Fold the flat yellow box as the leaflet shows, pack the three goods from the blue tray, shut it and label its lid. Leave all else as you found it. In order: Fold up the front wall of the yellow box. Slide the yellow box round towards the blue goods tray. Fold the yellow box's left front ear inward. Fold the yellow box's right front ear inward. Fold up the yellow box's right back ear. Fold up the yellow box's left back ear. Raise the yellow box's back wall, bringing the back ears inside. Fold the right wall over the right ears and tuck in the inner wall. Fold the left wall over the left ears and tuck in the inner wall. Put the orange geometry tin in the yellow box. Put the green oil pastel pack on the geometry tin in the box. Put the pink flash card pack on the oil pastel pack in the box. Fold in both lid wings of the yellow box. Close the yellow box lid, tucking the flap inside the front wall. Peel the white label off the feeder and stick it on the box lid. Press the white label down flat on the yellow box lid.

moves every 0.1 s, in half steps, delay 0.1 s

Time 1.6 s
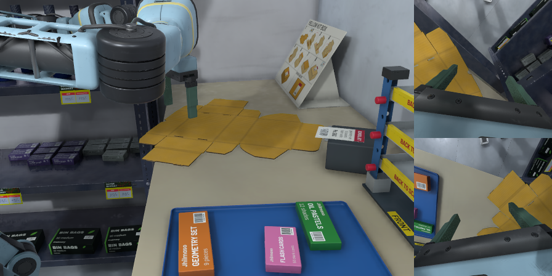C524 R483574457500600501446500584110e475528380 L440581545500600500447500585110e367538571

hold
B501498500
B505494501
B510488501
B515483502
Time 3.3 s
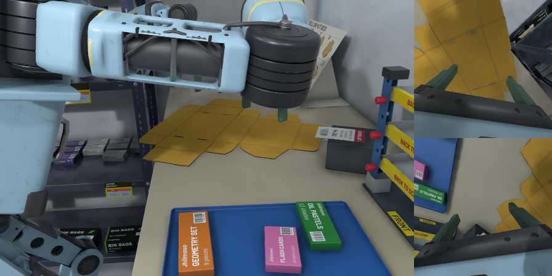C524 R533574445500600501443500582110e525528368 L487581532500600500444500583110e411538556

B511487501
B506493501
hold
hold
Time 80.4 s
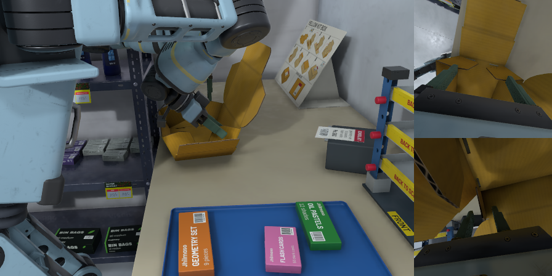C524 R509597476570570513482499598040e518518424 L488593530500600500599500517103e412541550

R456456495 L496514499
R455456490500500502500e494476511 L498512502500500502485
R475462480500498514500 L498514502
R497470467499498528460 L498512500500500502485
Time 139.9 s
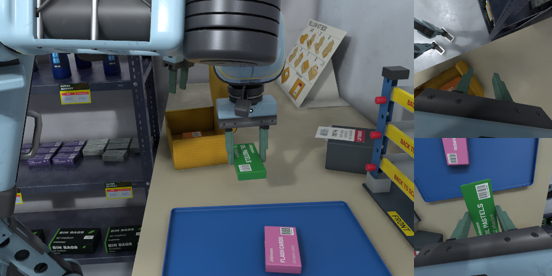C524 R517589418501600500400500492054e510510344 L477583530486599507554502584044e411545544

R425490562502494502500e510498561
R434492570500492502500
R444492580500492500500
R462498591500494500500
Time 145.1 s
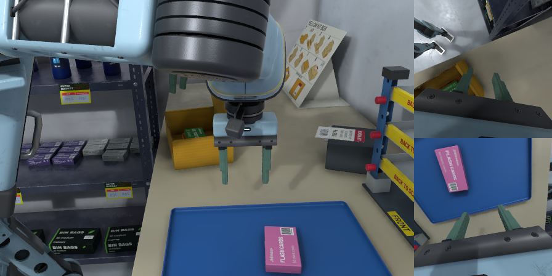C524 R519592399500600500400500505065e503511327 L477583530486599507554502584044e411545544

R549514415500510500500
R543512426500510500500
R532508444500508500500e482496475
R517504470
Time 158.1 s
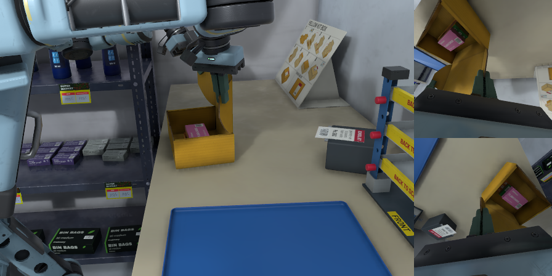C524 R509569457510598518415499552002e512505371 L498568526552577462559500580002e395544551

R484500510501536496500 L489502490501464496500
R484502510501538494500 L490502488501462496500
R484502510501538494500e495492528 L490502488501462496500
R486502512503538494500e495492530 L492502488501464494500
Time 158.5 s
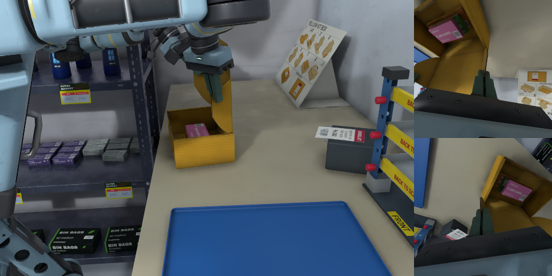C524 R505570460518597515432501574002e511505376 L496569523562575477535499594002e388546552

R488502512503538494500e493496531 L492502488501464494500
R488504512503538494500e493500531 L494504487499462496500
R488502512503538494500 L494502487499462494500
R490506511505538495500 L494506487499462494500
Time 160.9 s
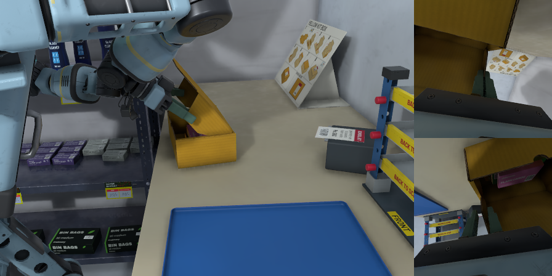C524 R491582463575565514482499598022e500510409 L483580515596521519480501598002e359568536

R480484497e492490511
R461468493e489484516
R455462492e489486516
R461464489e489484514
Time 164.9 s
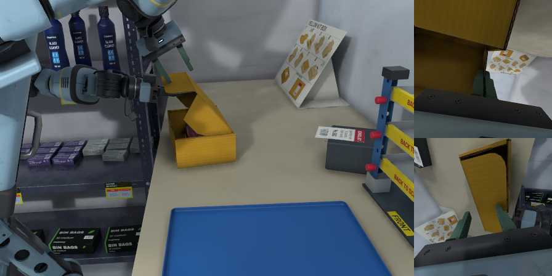C524 R482561489537588528411543483055e496487408 L483580515596520519480502598002e359568535

hold
L502498502502498502520
hold
R498504500
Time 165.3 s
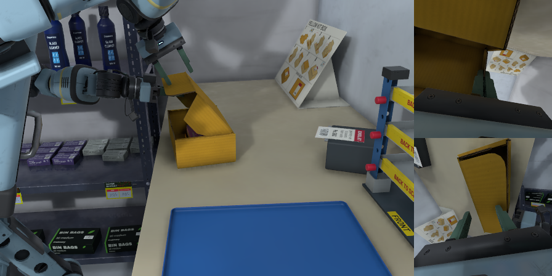C524 R482562488537589528411543483056e496487409 L483580515596520520480501598009e359568535

hold
L496500497
L475496494
L453492490
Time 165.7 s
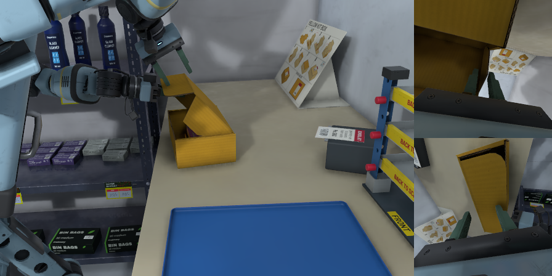C524 R481562488536589528411542482056e496487409 L483580515596521520479501598022e359568536

L445488489
L450488496
L463492528
L478496561500502502500e469438539
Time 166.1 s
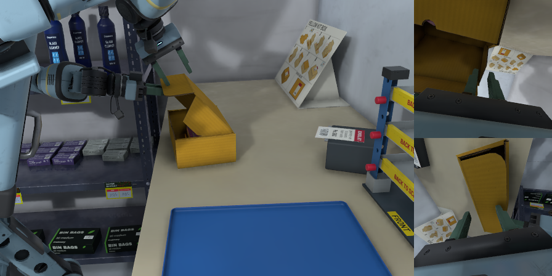C524 R481562488536589528411542482056e496488409 L472578513596521520479501598022e350564536

L489496577496502513500e490412561
L501496577491502527500
L526498563490502533500
L547498546490502533500
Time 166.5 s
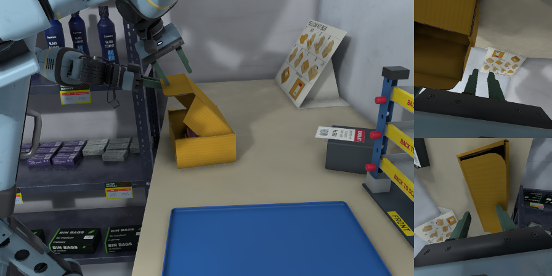C524 R481562488536589528411542482056e496487409 L469577528593531518481502598022e347547548

L562498529488502533500
L570502516488502533500
L578502507488502535500
L580500505488502536500
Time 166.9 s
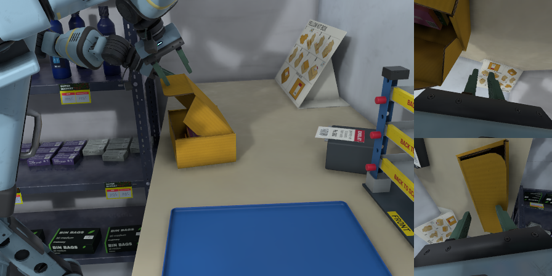C524 R481562488536589528411542482056e496487409 L482577535583554513481504598022e363543554

L580500505488504536500
L580500505488504536538
L578500497488504536500
L576504482488504536500
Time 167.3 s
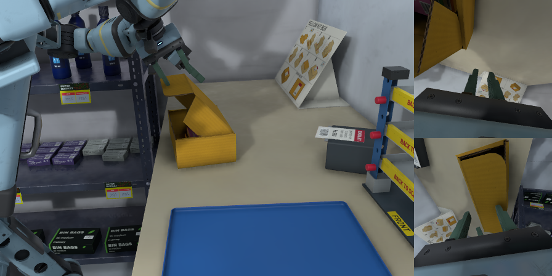C524 R481562488536589528411542482056e496487409 L499577537566575506482508598022e388544553

L565508462488502535500
L550512443488502535500
L534514431490502535500
L525514425490502535500e588478448
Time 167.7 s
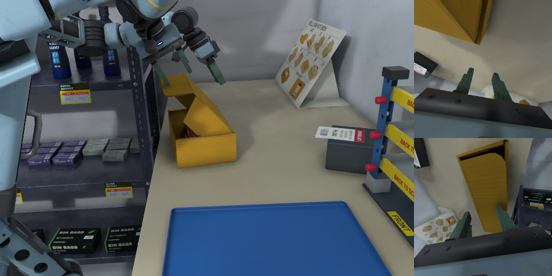C524 R481562488536589528411542482056e496487409 L513579529544590497483512598049e414541544

L521516422490502535500
L519516422490504537500
L517520422488504536500
L517526426488502535500
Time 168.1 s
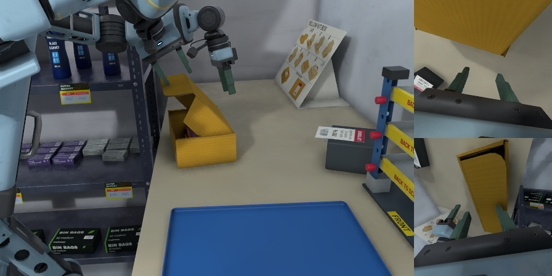C524 R481562488536589528411542483056e496488409 L518582512518598489481514597060e432537531

L507540434490502533500
L497554447491502529500
L490558464495502519500
L487554480
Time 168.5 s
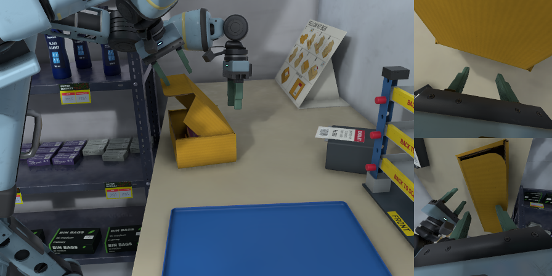C524 R481562488536589528411542483056e496487409 L520590498493598481480517596060e446533511

L491538492
hold
hold
hold
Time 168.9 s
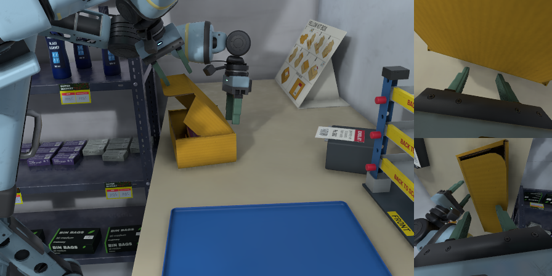C524 R481562488536589528411542482056e496487409 L518598495490598481480517596060e447536508

hold
L494502501
R502506500 L488504500500502500500
R499524504 L488504500
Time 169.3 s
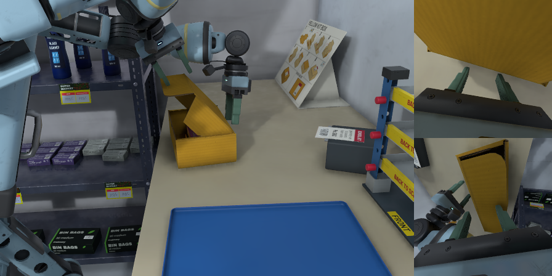C524 R481562488536589528411542483056e496487409 L517598495490598481480517596060e446537509

R499544508500502498500 L492500499
R503554507
R510554504 L498502500
R514554502e501528508
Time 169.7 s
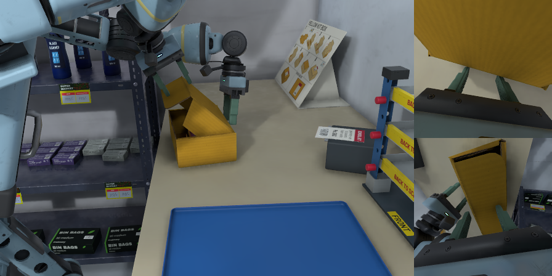C524 R481571489537589528411542483057e496492411 L516598495490598481481517597060e444539511

R516552503e501526506
R518548503e501528506
R518544503500502500500e501526504
R512526502
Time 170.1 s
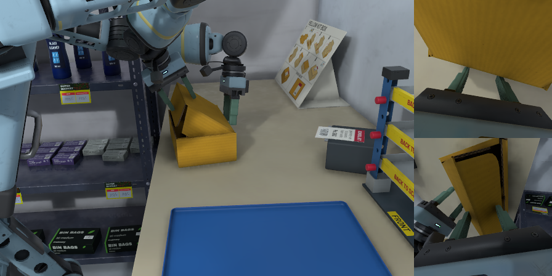C524 R483581490537589528411542483057e496498413 L516598495490598481481517597060e444539511

R508510501
R506504501500500498497
hold
R504502501500502498490
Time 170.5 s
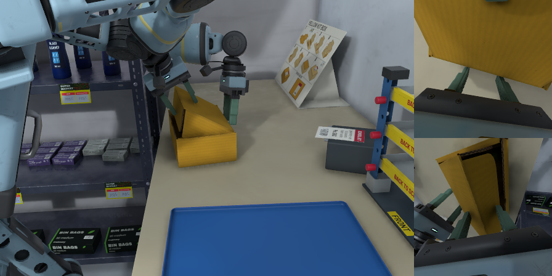C524 R484583490537589528411542483056e496500413 L516598495490598481481517597060e444539511

hold
R500502500500500500507
hold
hold
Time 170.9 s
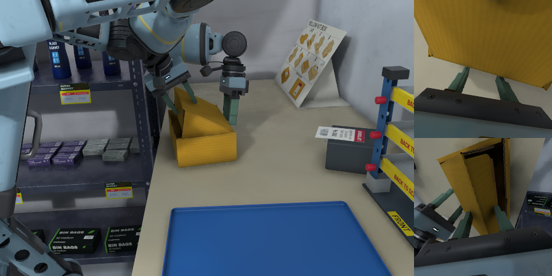C524 R484584490538588528411543483056e496500414 L516598495490598481481517597060e444539511

hold
hold
R501512504
R499524508502500500500
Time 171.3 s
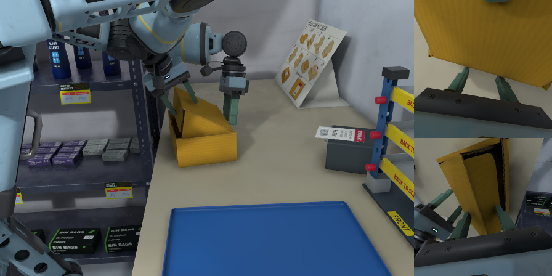C524 R484584490537589528411542483056e496500414 L516598495490598481481517597060e444539511

R499526506
R496522501500500502523
R484512497497500516500
R472506495495500528500
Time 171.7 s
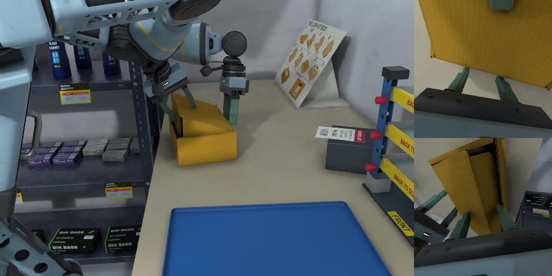C524 R482588491535589528410541483064e495503415 L516598495490598481481517597060e444539511

R476510496496500522500
R482522497
R490532498
R494534499 L502496502
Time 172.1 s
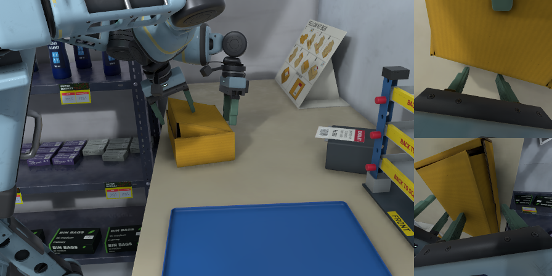C524 R478591490525593526406530482080e497506413 L516598495490598481480517597060e444539511

R496530499e495514507 L508472512
R498524500 L514446523
R500518500 L506442527501514494500
R498508498 L492452525504528488500
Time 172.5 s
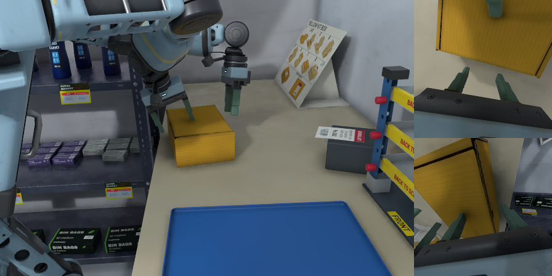C524 R477597490524593526406530482080e496510414 L518591498490598481482517597060e446535511

R493484493 L484458526506534487500e475492553
R494458489500502500460 L479460527506534487460
R519436485501502492460 L475466530506534487460
R545426483503502484460 L468474531504534488460
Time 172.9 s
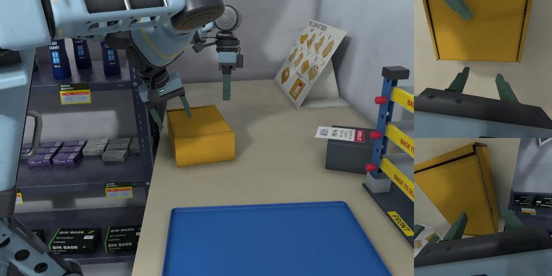C524 R477591488525593526406530483066e497508413 L514581504496599487508513599052e441533522

R562426482506502475471e511438473 L464480533504534488460
R568432483507502469500e506440477 L462486532506534487469
R574444480508502467500e506454475 L462488532506534487500
R583458475508504467500e506466475 L462488532506534489500
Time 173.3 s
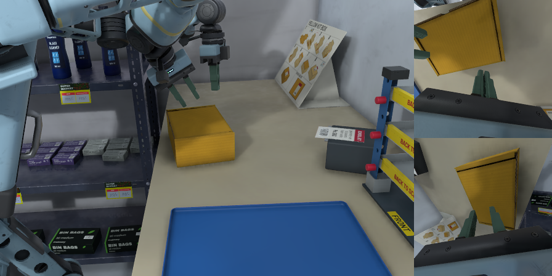C524 R491576484543585530414549486030e499495408 L506577511503600492534506594000e431534533

R589474474508504467500 L462490532504534488500
R594490473506504464500 L460492532504534487500
R594498473506504464500 L460490534506534487500
R594498473508504467500 L462490532506534489500
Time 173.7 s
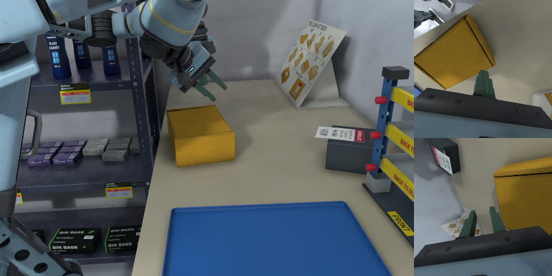C524 R510571479564569533429570491030e501491402 L497575518511599494558498582000e420534543

R594504473508502467500 L469492527506534489500
R594508473508502465500e527558462 L476494520504532488500
R594514473508504465500e531586450 L486496512503520492500
R594520469508504467500e524586453
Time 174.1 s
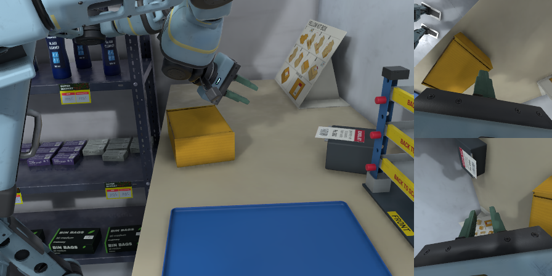C524 R531572473580549535449586497030e505497396 L491574523518598494575490566000e409534550

R592522471508502465500e515580462
R588528472508502465500e508584467
R573524478508504465500e497578479
R556518483505504468500e492568488
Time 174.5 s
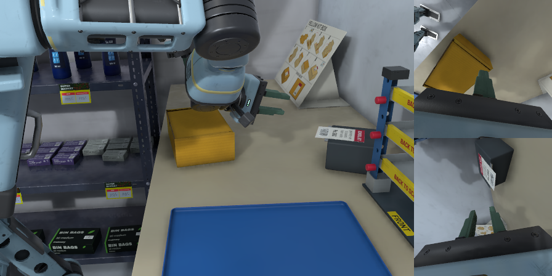C524 R551577468590525535472596504030e509516387 L491573523519598495575489565000e408534550

R530510493503502480500e495542495
R509504497
hold
R500498500
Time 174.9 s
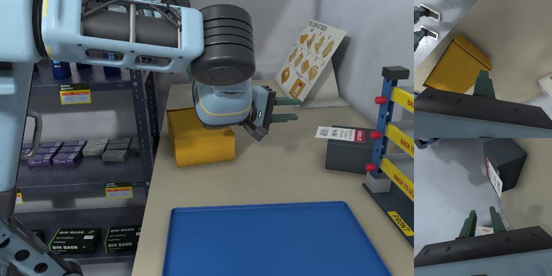C524 R556579466593513534484599506030e508525386 L491573523519598495575489565000e408534550

hold
hold
hold
R509540497500500500503
R519576493e482566501
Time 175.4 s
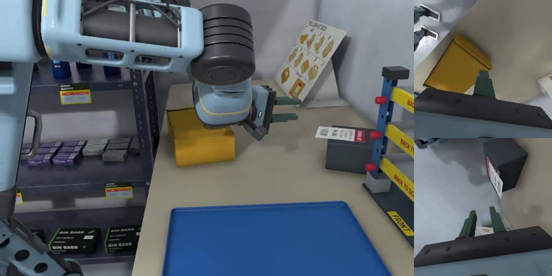C524 R556580466593513534484598507031e508525386 L491573523519598495575489565000e408534550

R522580491
R523558494
R523534498
R523512496500500500495
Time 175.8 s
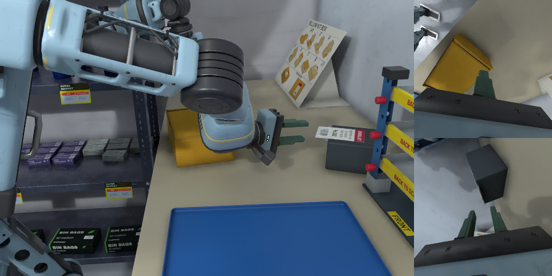C524 R561595465593513534484598507033e504537387 L491573523519598495575489565000e408534550

R529502495
R534502493500500500495
R529502495
R521502497
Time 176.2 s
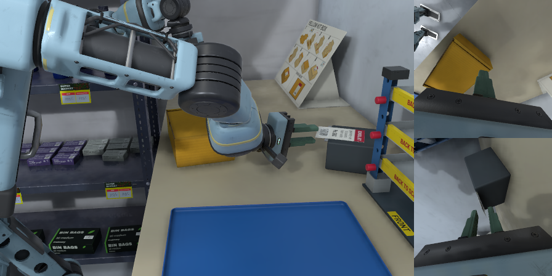C524 R568596464593512534484599507023e503539387 L491573523519598495575489565000e408534550

R510500500
hold
hold
R500500498500500500476
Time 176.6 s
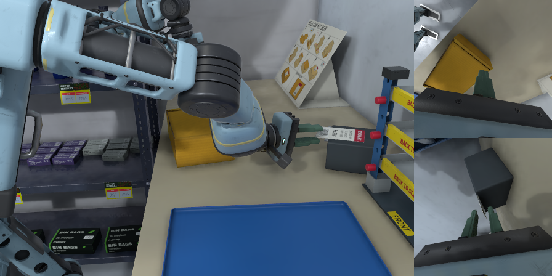C524 R570596464593513534484599507023e503539388 L491573523519598495575489565000e408534550

hold
hold
hold
R500506502
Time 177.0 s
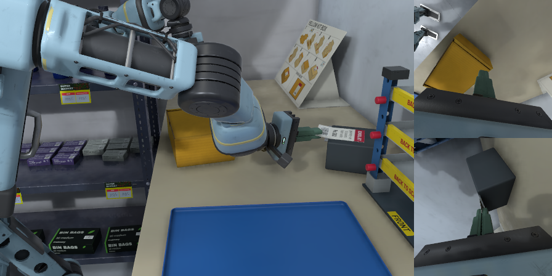C524 R570595464593512534485599507000e503539387 L491573523519598495575489565000e408534550

R493500503
R487488506
R478466511
R471446513e516458490
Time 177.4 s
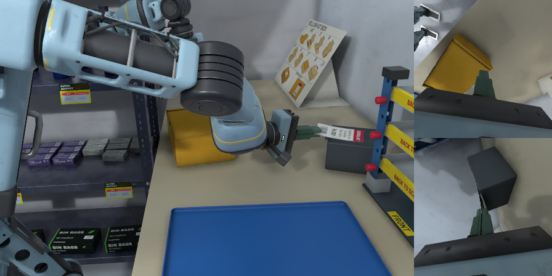C524 R568593464593512534484599507000e504538387 L491574523519598495575489565000e408534550

R472436511e518452491
R465438514500498500500e516456490
R444448517500492500500e513464486
R424458520500486500500e509470485
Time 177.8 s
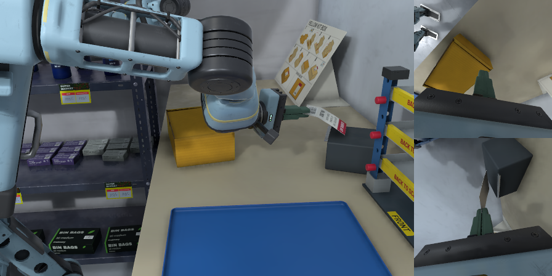C524 R561580467593513536484599506000e507529385 L491574523519598495575489565000e408534550

R412472520500482500500e506478489
R409478521500480500500e505486495
R407488521500480500500e502494500
R407492523500482500500e499498508
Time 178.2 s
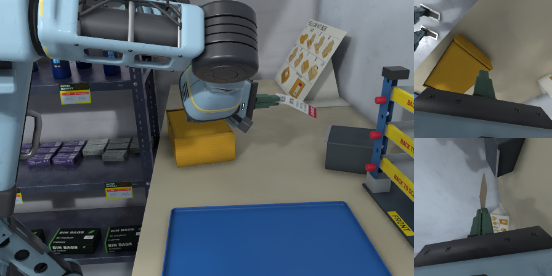C524 R541574471587513548483598504000e509524382 L491574523519598495575489565000e408534550

R407496523500482500500e495502515
R405502523500480500500e495506517 L503502496
R405502521500480500500e492510521 L514504476501500506500
R405502523500482500500e492510525 L528506456504500515500
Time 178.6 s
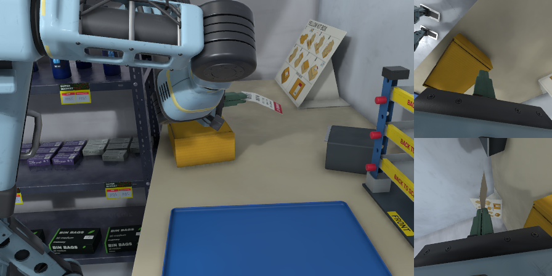C524 R520573476579513560482598501000e508524385 L491574523518598495575489565000e408534550

R409500521502482500500e489510529 L536506445505500517500
R407506521502480500500e487514530 L534508445505498517500
R407514521500480500500e484520534 L528506454506498515500
R409522521500482498500e482526535 L520504463504498515500
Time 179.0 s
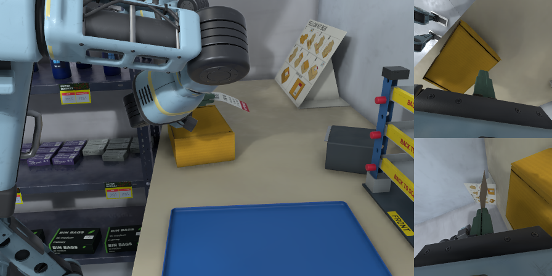C524 R500574480569513571482598499000e506526391 L498575511506600498576497565000e422533542

R424528518500482498500 L512502480
R443532515500482500500 L505500495502500502500
R468522509
R489506502500496500500
